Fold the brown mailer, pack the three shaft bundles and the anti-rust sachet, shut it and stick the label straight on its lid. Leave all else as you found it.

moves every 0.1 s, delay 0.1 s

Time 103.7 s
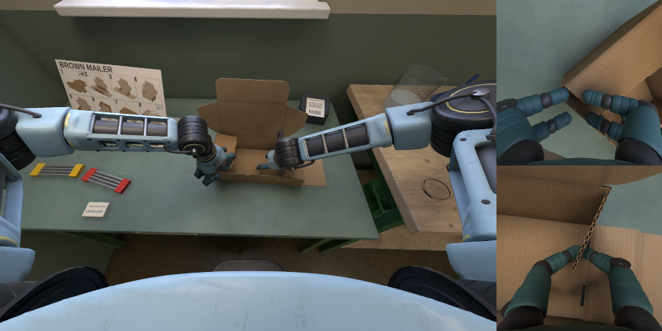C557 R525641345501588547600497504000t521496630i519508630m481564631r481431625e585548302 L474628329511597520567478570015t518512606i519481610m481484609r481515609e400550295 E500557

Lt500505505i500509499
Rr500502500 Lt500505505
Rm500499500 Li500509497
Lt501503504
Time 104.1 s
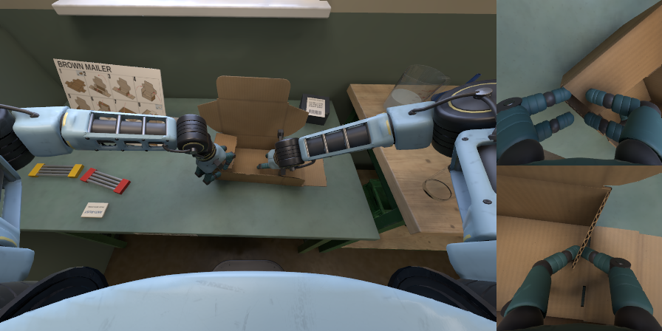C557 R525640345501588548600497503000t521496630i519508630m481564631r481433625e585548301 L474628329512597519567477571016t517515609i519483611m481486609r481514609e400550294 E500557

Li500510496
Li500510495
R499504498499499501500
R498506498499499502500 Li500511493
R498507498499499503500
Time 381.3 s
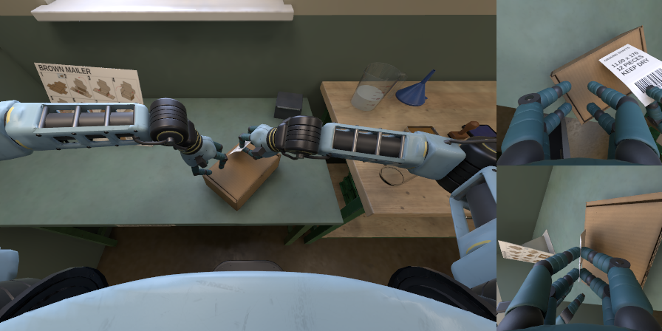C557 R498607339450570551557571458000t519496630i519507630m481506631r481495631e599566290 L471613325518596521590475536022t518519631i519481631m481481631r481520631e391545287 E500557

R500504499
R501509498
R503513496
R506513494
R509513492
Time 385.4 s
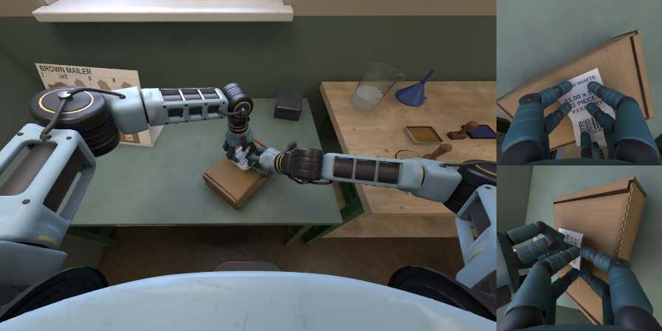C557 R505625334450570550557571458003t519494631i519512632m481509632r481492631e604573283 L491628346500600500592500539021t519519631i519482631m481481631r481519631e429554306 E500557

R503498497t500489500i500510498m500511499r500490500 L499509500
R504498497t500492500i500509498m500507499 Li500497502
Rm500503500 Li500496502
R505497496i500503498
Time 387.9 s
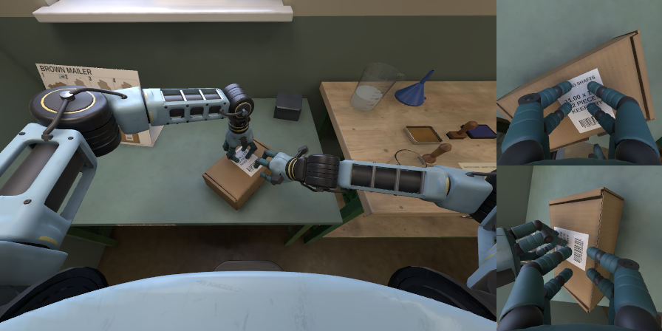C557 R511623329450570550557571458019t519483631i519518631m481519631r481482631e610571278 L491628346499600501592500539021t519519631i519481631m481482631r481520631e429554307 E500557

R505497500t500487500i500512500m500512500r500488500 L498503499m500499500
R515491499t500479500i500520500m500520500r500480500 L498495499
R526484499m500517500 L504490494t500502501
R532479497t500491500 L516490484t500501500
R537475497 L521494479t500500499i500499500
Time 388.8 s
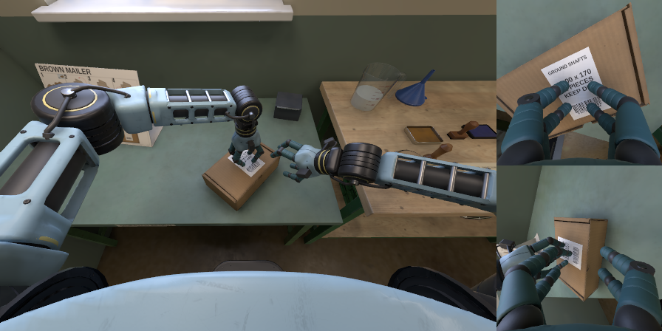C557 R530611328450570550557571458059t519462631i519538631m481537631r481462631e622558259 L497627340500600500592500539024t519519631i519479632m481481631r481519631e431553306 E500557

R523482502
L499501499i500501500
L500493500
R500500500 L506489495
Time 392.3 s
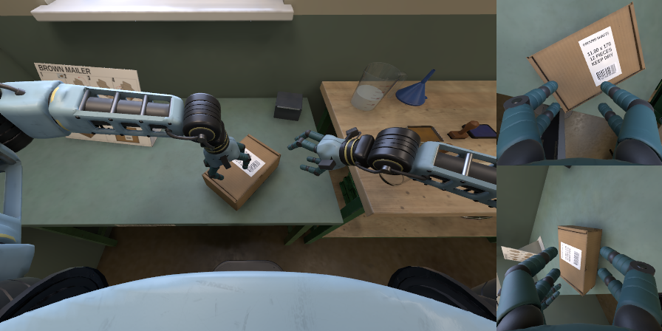C557 R537605328450570550556571458059t519462631i519538631m481537631r481462631e624555253 L482609319516597519590478536060t519538631i519462631m481462631r481538631e399542293 E500557

L457477464508500493500
L469484473506500495500
L483491484
hold
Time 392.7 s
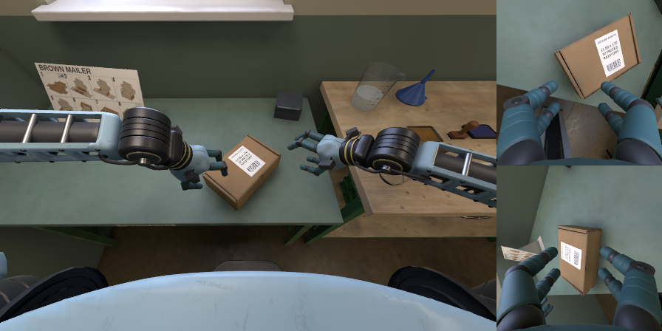C557 R537605329450570550557571458059t519462631i519538631m481537631r481462631e624555254 L471603310523594527589469534060t519538631i519462631m481462631r481538631e385542279 E500557

hold
hold
hold
hold
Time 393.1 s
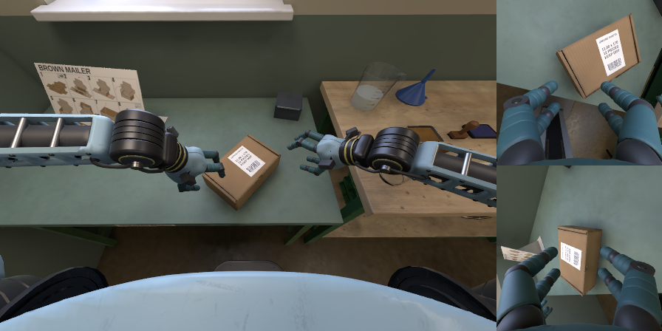C557 R537605329450570550557571458059t519462631i519538631m481537631r481462631e624555253 L470603309523594526589469534060t519538631i519462631m481462631r481538631e384542278 E500557

hold
hold
hold
hold
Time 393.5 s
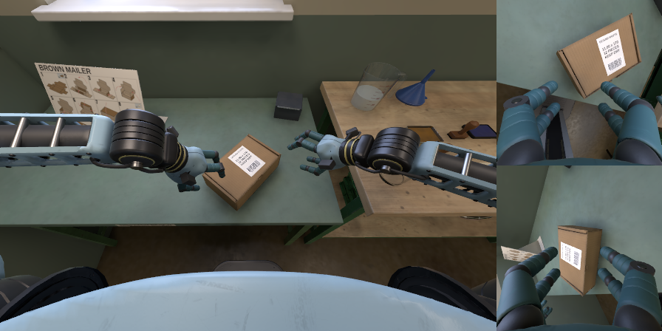C557 R537605329450570550557571458059t519462631i519538631m481537631r481462631e624555253 L470603309522594526589469534060t519538631i519462631m481462631r481538631e384542278 E500557

hold
hold
hold
hold
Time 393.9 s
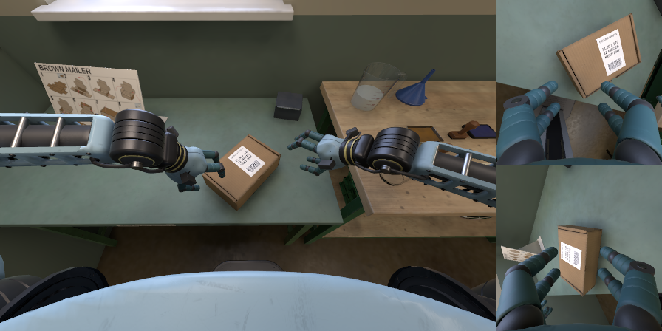C557 R537605329450570550557571458059t519462631i519538631m481537631r481462631e624555254 L470603309522594526589469534060t519538631i519462631m481462631r481538631e384542278 E500557

done
